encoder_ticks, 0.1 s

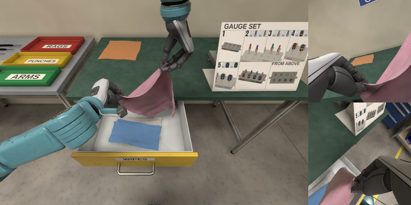R joints 131 9 -110 76 120 -93 147, 516 -33 1080, -3 47 -88, 3 -88 -47, 0, tips 16 42 126, 22 52 126, 5 45 125. L joints 48 39 -55 141 -3 -92 92, 494 122 974, 51 -32 -80, -84 -36 -39, 0, tips 14 -42 124, 22 -49 125, 6 -50 125. Torso joints 259. Base. Head 0 49. Camera 166 0 1311, 66 0 -75, 0 -100 0
3541,2153,796,2910,3410,987,3722,0,16,42,126,22,52,126,5,45,125,2595,2490,1418,3649,2013,996,3100,0,14,-42,124,22,-49,125,6,-50,125,259,0,0,2048,2048,2602

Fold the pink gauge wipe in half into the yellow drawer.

3533,2178,802,2946,3408,1014,3726,0,19,75,110,18,28,115,5,37,120,2647,2536,1442,3658,2142,1010,3034,0,19,-71,110,19,-30,116,5,-41,120,260,0,0,2048,2048,2602
